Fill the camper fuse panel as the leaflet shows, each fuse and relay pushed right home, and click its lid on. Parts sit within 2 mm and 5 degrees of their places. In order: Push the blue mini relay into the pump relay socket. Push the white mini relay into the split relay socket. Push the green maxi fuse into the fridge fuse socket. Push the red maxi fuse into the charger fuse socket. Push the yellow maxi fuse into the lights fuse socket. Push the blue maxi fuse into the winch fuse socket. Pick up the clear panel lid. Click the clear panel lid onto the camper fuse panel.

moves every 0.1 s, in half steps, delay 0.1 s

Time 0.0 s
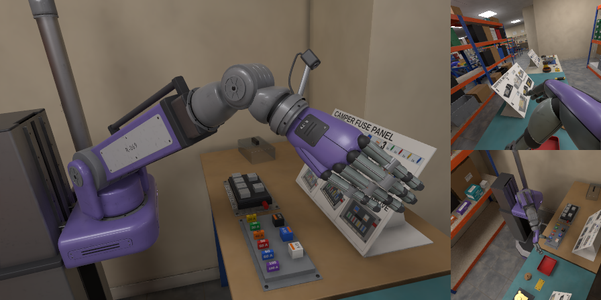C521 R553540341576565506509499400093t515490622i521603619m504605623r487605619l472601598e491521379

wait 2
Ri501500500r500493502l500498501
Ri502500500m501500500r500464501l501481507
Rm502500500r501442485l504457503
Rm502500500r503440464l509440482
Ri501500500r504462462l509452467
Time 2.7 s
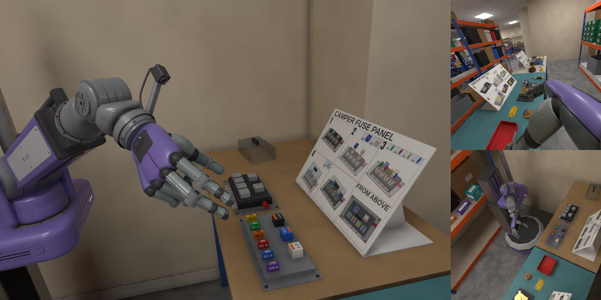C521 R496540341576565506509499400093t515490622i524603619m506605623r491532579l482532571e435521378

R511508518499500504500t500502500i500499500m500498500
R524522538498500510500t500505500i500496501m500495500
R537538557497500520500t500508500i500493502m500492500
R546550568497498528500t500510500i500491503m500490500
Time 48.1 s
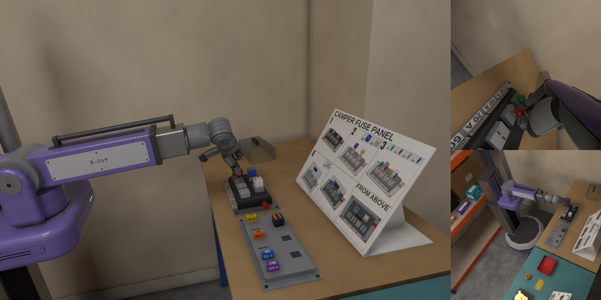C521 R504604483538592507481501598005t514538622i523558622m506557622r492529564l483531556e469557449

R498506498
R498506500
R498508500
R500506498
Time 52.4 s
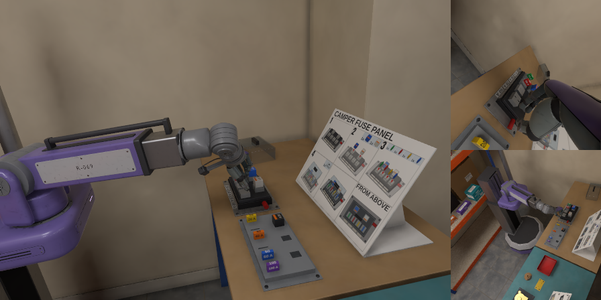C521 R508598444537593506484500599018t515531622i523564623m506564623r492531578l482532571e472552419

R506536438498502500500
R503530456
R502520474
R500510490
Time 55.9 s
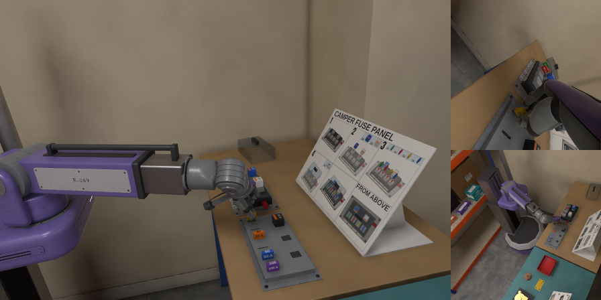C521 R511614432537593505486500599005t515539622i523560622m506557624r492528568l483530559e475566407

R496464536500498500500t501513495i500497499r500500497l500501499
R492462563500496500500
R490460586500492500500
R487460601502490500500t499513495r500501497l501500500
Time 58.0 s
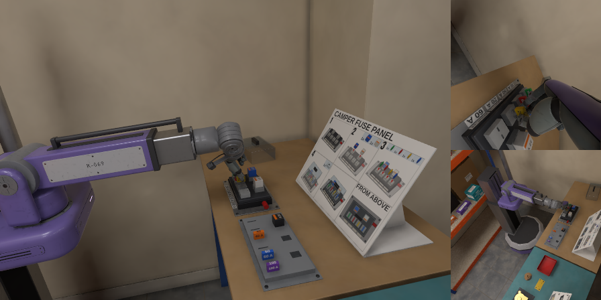C521 R506604472536592513467500594005t515539622i523561622m506557623r493529564l483531557e476557438

R498508498
R500508500
hold
hold
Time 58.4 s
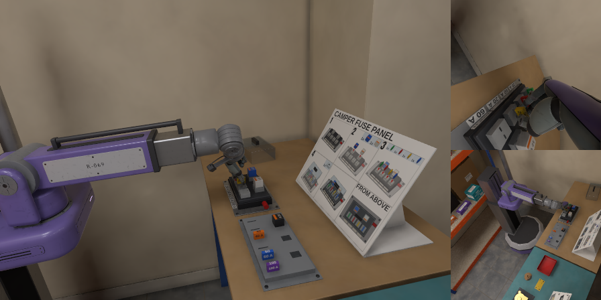C521 R506605472536592513467499594005t515539622i523560622m506556623r493529564l483531557e476559438

R498502498
hold
hold
R500504498t500521491i499493498m499486493r499500499l500500502
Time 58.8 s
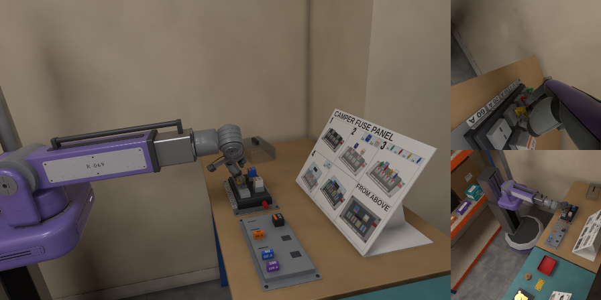C521 R506606472536592513467499594005t515539622i523560622m506556623r493529564l483531557e476559438

R500508498t502530485i498488497m498482490
R500512498t502530484m498481490l500500501
R498514500i498488496m498481489
R498516500r500500498l501500500
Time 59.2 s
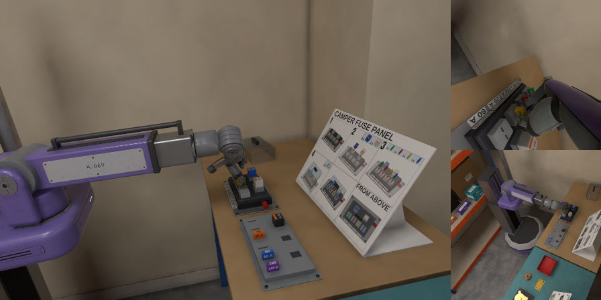C521 R506607472536592513467499594003t515539622i523559622m508556623r492529565l483531557e476560438

R500520498i499489496
R502522498
R502520498
Rt506531482i499488496m500483491
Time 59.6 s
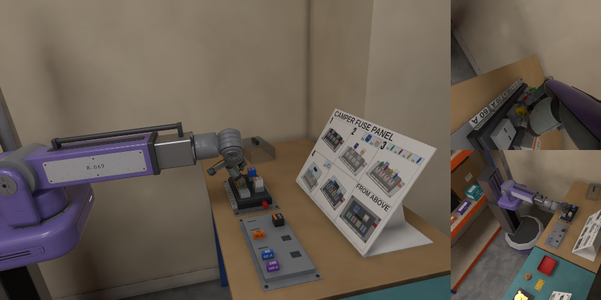C521 R506608472536592514467499594003t513540622i523559622m505556623r492529564l483531557e475561438

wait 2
R500510498t502516493i499494498m499491496r500500499
R500504498t499500500i499500500m499500500r500500501
R500500498t499499500r499500500
R500496500i500501500m499500500r500500499
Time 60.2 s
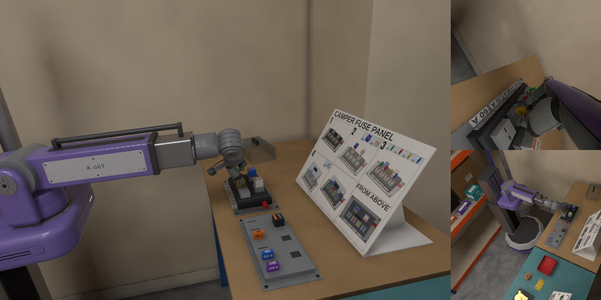C521 R506608472536592513467499594005t514539621i523561622m506558623r492529564l483531557e475561438

Rt500499500m500500499r500500499
Ri500501500m500501499
Rt500496499i500504500m500504499
Ri500503500
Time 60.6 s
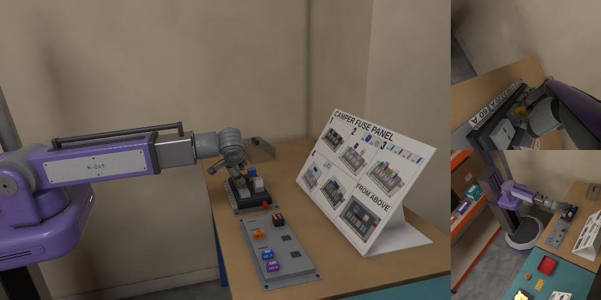C521 R506608472536592513467500594009t514537622i523562622m505559623r492528565l483531557e476561438

Rt500496500m500503500r500500501l500500501
R498492498t501496500i501502500m500502500r500500503l500500506
R498478498t501497501i501502501r499502509l500499507
R499464492m501501501l500501509
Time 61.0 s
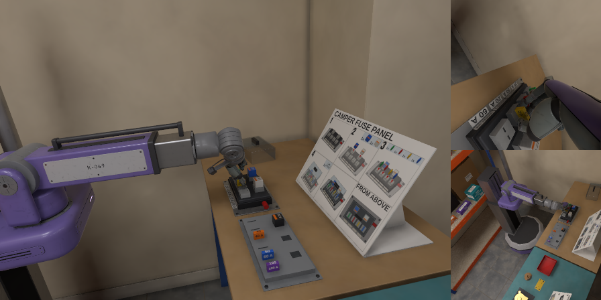C521 R506607472536592513467500594016t514533621i523565622m505563622r492528566l483531558e476560438

R501456482i500500501m501501500r499501505l500501504
R505456458500502500500i500498500r500501503l500501503
R510462429500506500500r500501503l500501502
R512472405500506500500i500498500r500501503l500501502
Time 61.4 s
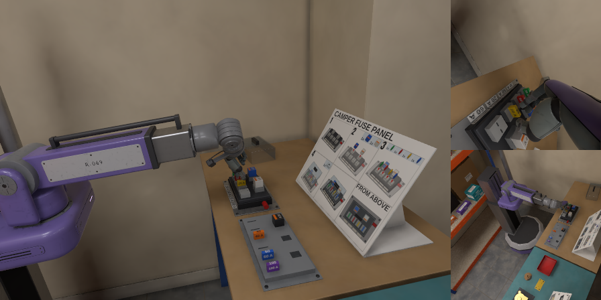C521 R507600468536592513467500594020t514531622i523566623m506564623r491530575l483531565e476554435

R513484397500508500500l500501502
R513494393500508500500l500501504
R512502390498508500500
R512508392498508500500l500500502
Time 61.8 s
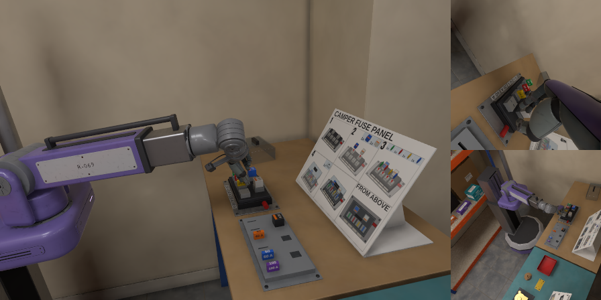C521 R509596448537592512472499596019t514531622i523564623m506564622r492531578l482532568e477551418

R513510393498508500500l500500501
R513512393498508500500
R513516393498508500500
R513520393500508500500
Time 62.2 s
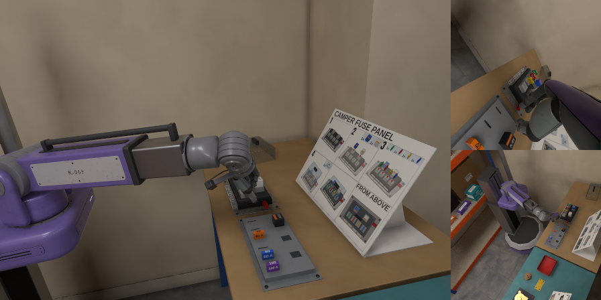C521 R512598426538592509478500597019t514531622i523564623m506564622r491531578l482532570e478552401

R513522395500508500500
R512522401498508500500
R510522413498508500500
R507522430
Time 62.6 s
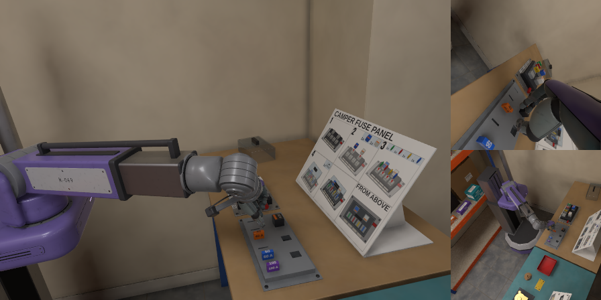C521 R515602404538592507483499599019t514531622i523564623m506564622r491531578l482532570e480556383

R504520450
R503516472498502500500
R500508488
hold
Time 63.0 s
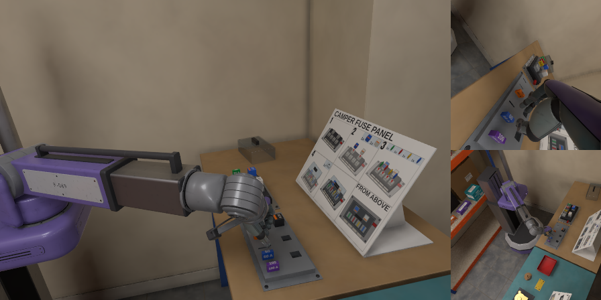C521 R516606393539592506485499599019t514531622i523564623m506564622r491531578l482532570e481559373

hold
hold
R502516500
R504534499
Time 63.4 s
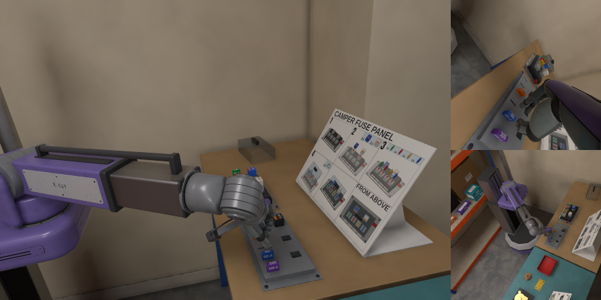C521 R516607392539592506486500599019t514531622i523564623m506564622r491531578l482532570e481560373

R504540499
R502534500t501502500i500497499m500499500
R500526502t501505500i500494499m500496501
R500516500m500496500
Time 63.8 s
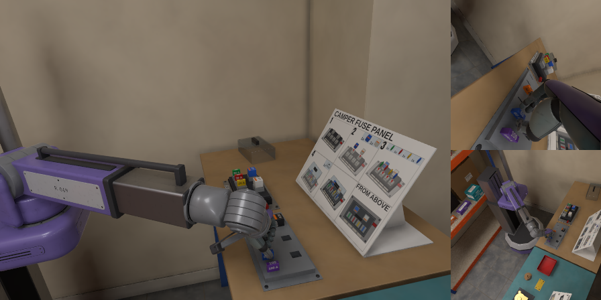C521 R517615392539592506486500599017t515532622i523562623m506564623r491531578l482532570e482566373

R498508500t500505500i500498500m500495500
Rt500504500i500498500m500495500
Rt500504500i500496499m500495500
R500498500t500499500m500499500
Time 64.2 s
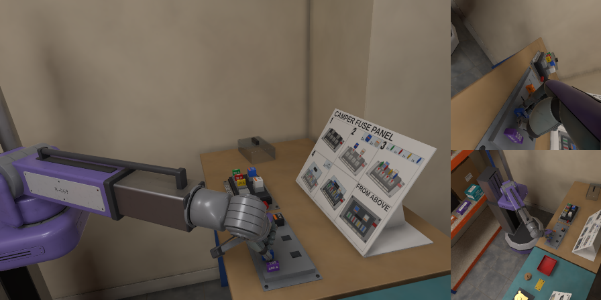C521 R517616392539592506486500599007t515536623i524558622m506558623r491531578l482532570e482568373

Rt500503499i500499500m500498499
Rt501509497i500499500m500496498r500499498l500500499
Rt501515494i499496499m500494497r500499496l501499496
Rt501515494i499494498m499493497
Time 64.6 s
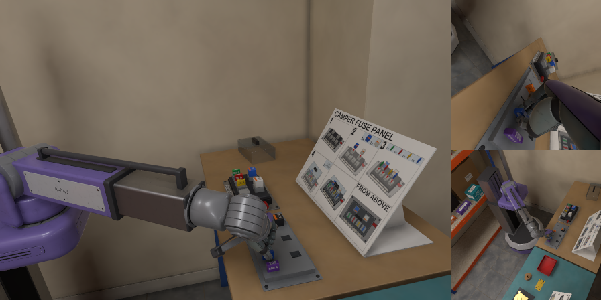C521 R517616392539592506486500599005t515538622i524558622m507557623r492531577l482532568e482568373

Ri499493498m499492497r500499496l502499496
R498496500r500499496l502500496
R498490500r500499496l501500496
R498482500r500499496l501499496
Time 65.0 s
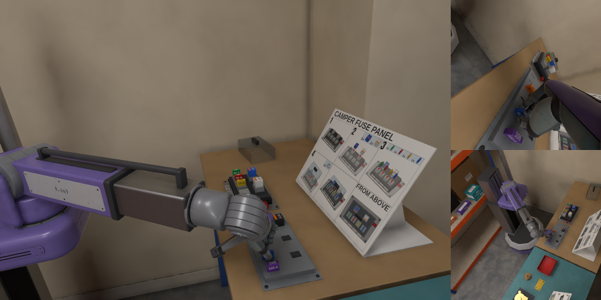C521 R517616392539592506486500599004t515538622i524558622m506557623r492530573l484531563e482568373

R500474500r500499496l500499496
R498470512r500499496
R495466532500498500500r500499496l500500498
R491466557r500500496l500501498
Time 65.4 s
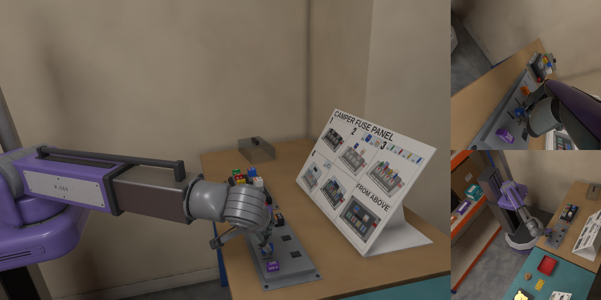C521 R517611394538592506486500599004t515538622i524557622m506557623r492528569l483530559e482564374

R489470579500498500500
R488474595500496500500
R486478601i498493498r500500497
R486482601500496500500
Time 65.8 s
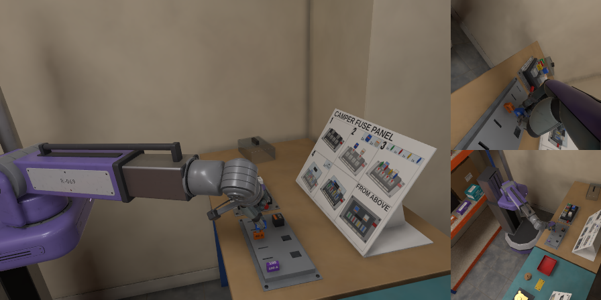C521 R515605411538592506483501599004t515538622i524557622m506557623r492529566l483531557e480559387

R485482603
R487484603502496498500
R487488605502496498500
R485490603502496500500
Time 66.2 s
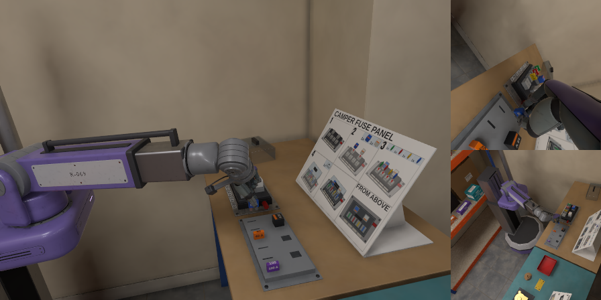C521 R512602432538592506481501598004t515538622i523557622m506557623r492528565l483531557e477556405

R485492603502496500500
R486494595
R488498585
R491502567502498498500
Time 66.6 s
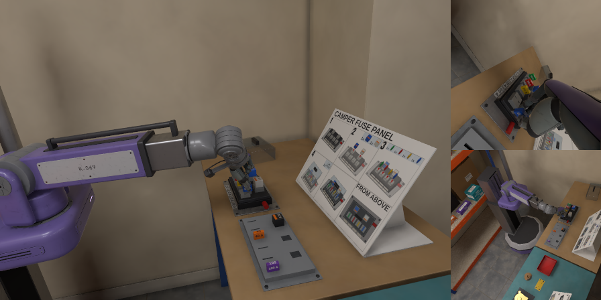C521 R510601455538592507479501598004t515538622i523557622m506557623r492528565l483531557e474555425

R492506549
R495506530
R496504512
hold
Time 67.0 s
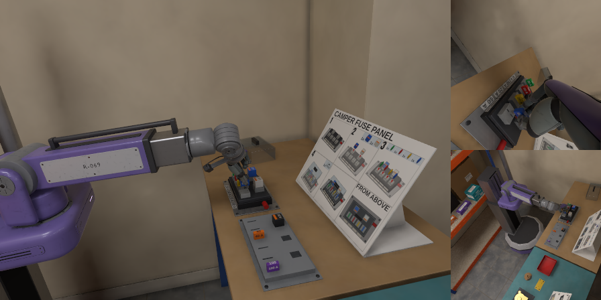C521 R509602462538592508479500598004t515538622i523557622m506557623r492528565l483531557e474556431

hold
hold
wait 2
R496502499500504502500
R494506499500510502500
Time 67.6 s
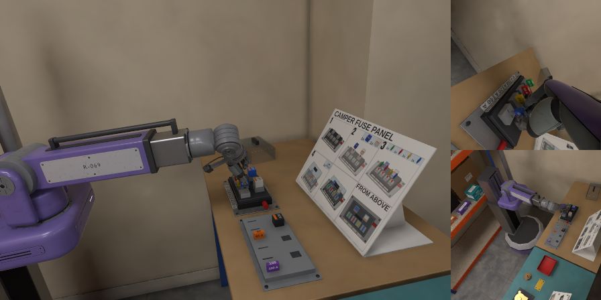C521 R509602462538592508479500598004t515538622i523557622m506557623r492528565l483531557e473556431

R494506499
R496506497
R500506498
R500506498
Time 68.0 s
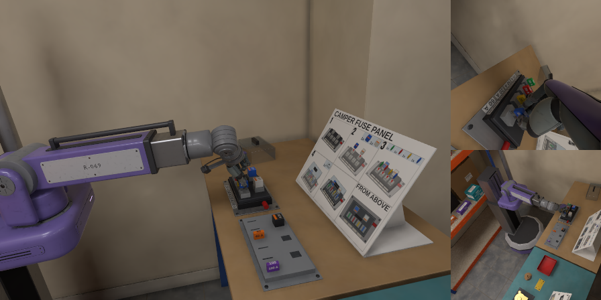C521 R508604462538592507483500599004t515538622i523557622m506557623r492528565l483531557e472557431

R498506500
R498508500
hold
hold
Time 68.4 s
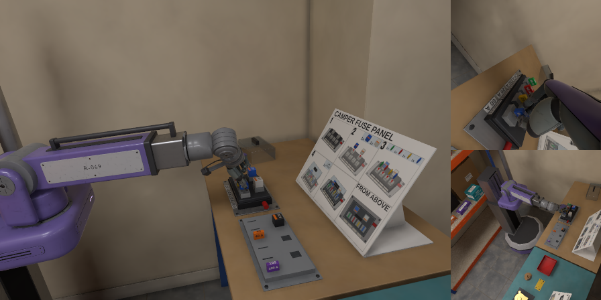C521 R508605462538592507483500599004t515538622i523557622m506557623r492528565l483531557e472559431

R500502498
hold
hold
R500504498t504521491i498490497m499488494r500501499l501500502
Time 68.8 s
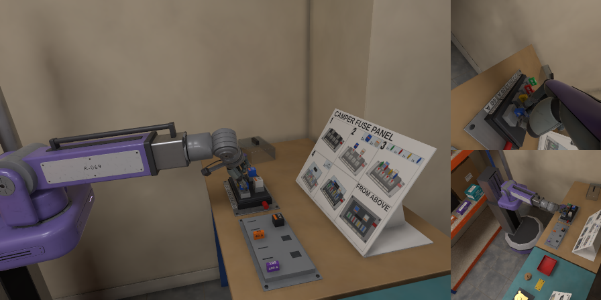C521 R508606462538592507483500599004t515538622i523557622m506557623r492528565l483531557e472559431

R500508498t505530484i497485495m499483491
R500512498t505531483r500501498l501500501
R500514498m500484491
R500516498t506531483
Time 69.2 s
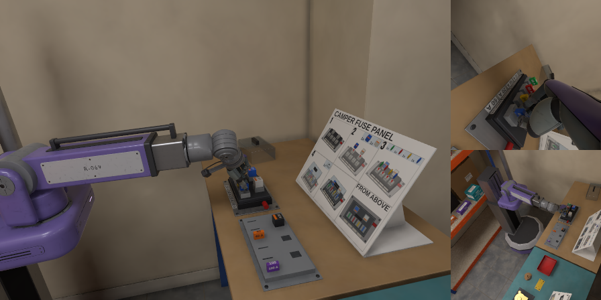C521 R508606462538592507483500599003t514538622i522556621m503556623r492529565l484531557e472559431

R500520498
R502522498
R502520498
hold
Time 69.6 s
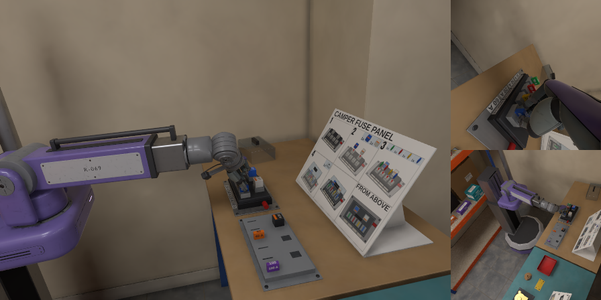C521 R508608462538592507483500599003t514538622i522556621m504556622r492529565l484531557e472561431

R502516498
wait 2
R502510498t503517493i499493497m501492496r500500499
R502504498t501500500i500499500m500499500r500500501l501500500
R502500498t500499500i500501500m500501500r499500500l499500500
R502498498r500500499l499500500
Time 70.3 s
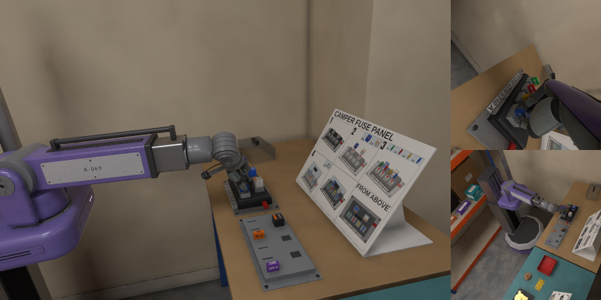C521 R508608462538592507483500599005t514536622i522557622m505557623r493529565l484531557e472561431

Rt500500499i500501500m500501499r500500499l500500501
R500496498t500499499i500501500l501500500
Rt500495500i500505501m499504500r500500501l501500501
Rt501495500i500507501m500506500r500500505l500500506
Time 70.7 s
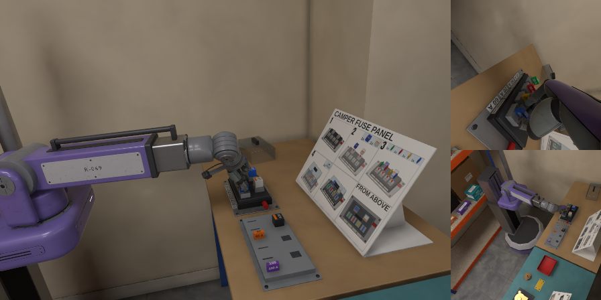C521 R508608462538592507483500599009t514535621i522559622m504559622r493529565l483531557e472561431

Ri501506501m501505501r499499506l500499507
R498492498i501502500m502502500r499501508l499501507
R498480498t501500501i501499500r499502506l500500504
R499464504t501497501i501502500m501504500r499502505
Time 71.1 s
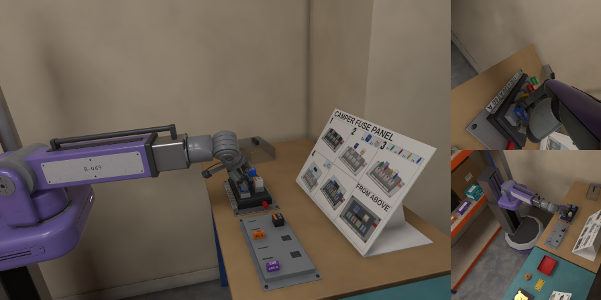C521 R508606462538592507483500599019t515531622i523564623m506564623r492530574l482531565e472559431

R502452512502502500500t500496500i501504500m501505500r500501504l500501506
R507444534504508503500i500504500
R512442563507518507500t500498500i500502500
R517450584509526510500
